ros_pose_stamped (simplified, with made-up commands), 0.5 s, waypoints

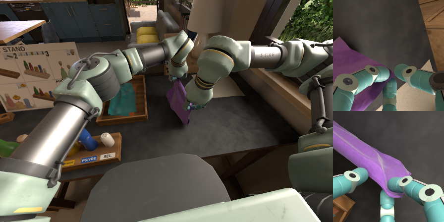R 425 -171 120, 27 5 -96, -96 2 -27, 20, tips 0 -37 147, 8 3 146, -8 3 146. L 648 -166 117, 53 -13 -84, 85 7 52, 7, tips 0 17 147, 8 -3 146, -8 -3 146. Base. Head -10 48. Camera 104 -16 478, 65 -11 -75, -17 -98 0
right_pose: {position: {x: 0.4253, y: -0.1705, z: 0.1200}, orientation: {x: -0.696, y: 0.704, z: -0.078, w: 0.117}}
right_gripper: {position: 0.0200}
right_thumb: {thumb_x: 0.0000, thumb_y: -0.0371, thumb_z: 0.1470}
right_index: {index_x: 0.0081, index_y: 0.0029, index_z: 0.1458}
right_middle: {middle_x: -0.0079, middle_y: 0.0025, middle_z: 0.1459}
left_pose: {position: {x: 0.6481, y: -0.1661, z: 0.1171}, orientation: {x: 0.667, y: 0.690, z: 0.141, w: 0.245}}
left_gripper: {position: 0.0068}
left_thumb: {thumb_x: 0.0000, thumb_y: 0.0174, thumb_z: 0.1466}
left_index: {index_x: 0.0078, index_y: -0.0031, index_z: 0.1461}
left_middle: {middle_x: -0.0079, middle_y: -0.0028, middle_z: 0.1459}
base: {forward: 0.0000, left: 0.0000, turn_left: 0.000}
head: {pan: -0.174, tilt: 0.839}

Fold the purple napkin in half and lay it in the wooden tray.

right_pose: {position: {x: 0.4150, y: -0.1815, z: 0.1195}, orientation: {x: -0.697, y: 0.704, z: -0.076, w: 0.109}}
right_gripper: {position: 0.0051}
right_thumb: {thumb_x: 0.0000, thumb_y: -0.0373, thumb_z: 0.1470}
right_index: {index_x: 0.0045, index_y: 0.0027, index_z: 0.1444}
right_middle: {middle_x: -0.0035, middle_y: 0.0017, middle_z: 0.1442}
left_pose: {position: {x: 0.6379, y: -0.1770, z: 0.1170}, orientation: {x: 0.668, y: 0.691, z: 0.138, w: 0.241}}
left_gripper: {position: 0.0000}
left_thumb: {thumb_x: 0.0000, thumb_y: 0.0172, thumb_z: 0.1458}
left_index: {index_x: 0.0044, index_y: -0.0023, index_z: 0.1446}
left_middle: {middle_x: -0.0041, middle_y: -0.0024, middle_z: 0.1443}
base: {forward: 0.0001, left: 0.0000, turn_left: 0.000}
head: {pan: -0.176, tilt: 0.839}
